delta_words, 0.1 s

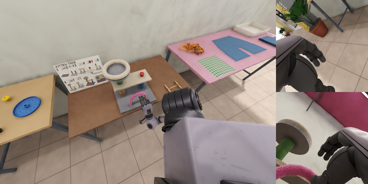R 22 665 377, -40 1 92, -1 -100 1, 42, tips 15 18 124, 23 75 125, 5 76 125, -11 40 66, -27 38 59. L -348 723 -426, -17 97 -18, 98 15 -14, 54, tips 16 -12 124, 24 -81 126, 5 -81 125, -11 -40 66, -27 -37 59. Base. Head -84 56. Camera 1521, 0 83 56, 100 0 0

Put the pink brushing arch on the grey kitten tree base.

R right 14 up 14 near 33 tipaway 0 open 1t500500500i500500500m500500500r500500499l500500500 L away 1t500500500i500500500m500500500r500500500l500500500 E501500
